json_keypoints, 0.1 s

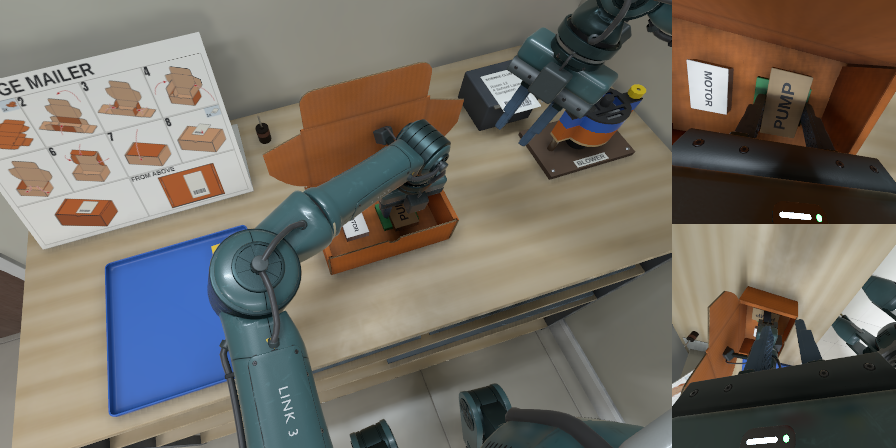R 499 -169 227, 0 26 -97, -86 -49 -13, 30. L 531 -22 31, 14 0 -99, 1 -100 0, 47. Base. Camera 196 174 678, 46 -10 -88, -29 -96 -5
{"right": {"points": [499.2, -199.7, 342.9, 521.0, -156.7, 230.1, 477.6, -181.3, 223.6]}, "left": {"points": [514.5, -22.4, 149.8, 531.0, -55.4, 30.8, 530.6, 11.3, 31.0]}, "base": [0.0, 0.0, 0.000]}

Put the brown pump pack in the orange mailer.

{"right": {"points": [499.5, -199.7, 342.8, 521.2, -156.7, 230.1, 477.8, -181.3, 223.5]}, "left": {"points": [515.6, -22.4, 150.0, 531.1, -62.8, 30.8, 530.7, 18.8, 31.0]}}
